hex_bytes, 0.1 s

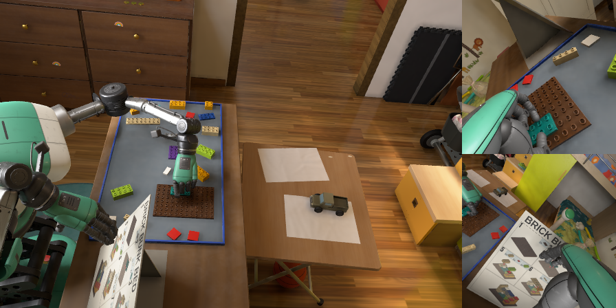R -240 789 504, 0 100 0, 100 0 3, 96, tips 15 -12 123, 21 106 124, 4 106 125, -13 107 122, -28 104 102. L -55 1021 819, -1 100 -3, 0 3 100, 11, tips 18 -28 107, 17 -63 109, 6 -45 63, -10 -43 56, -22 -42 51. Base. Camera 1821, 8 71 70, 99 -11 0

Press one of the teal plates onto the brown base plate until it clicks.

8008008008008008000008008008008008008008008008008008008008008008007FE8007F9800800800E0980082780E7F47CD80D800800800800800800800800800800800800
